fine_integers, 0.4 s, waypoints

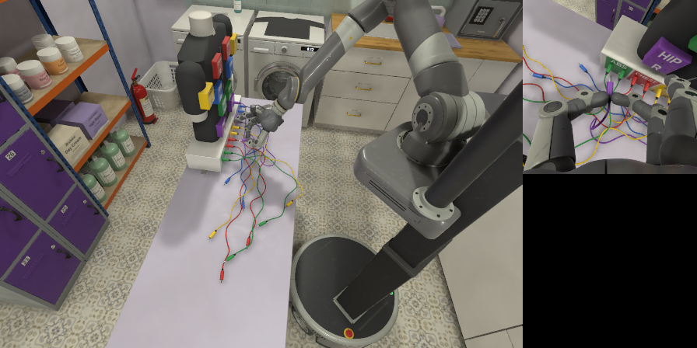R 574 250 154, 29 56 -78, 93 -35 9, 4, tips 0 -15 158, 30 99 174, 0 12 161, -30 95 176. Base. Camera -99 689 887, 51 -39 -76, -58 -82 3
57367,24963,15449,-21997,-15744,-8560,370,0,-1469,15843,3034,9931,17440,0,1231,16112,-3034,9452,17626,0,0,0

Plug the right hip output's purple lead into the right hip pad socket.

65715,24103,14882,-25208,-11981,-9314,0,0,416,14541,3034,9586,17613,0,-1777,13812,-3034,9454,17622,-4,0,1
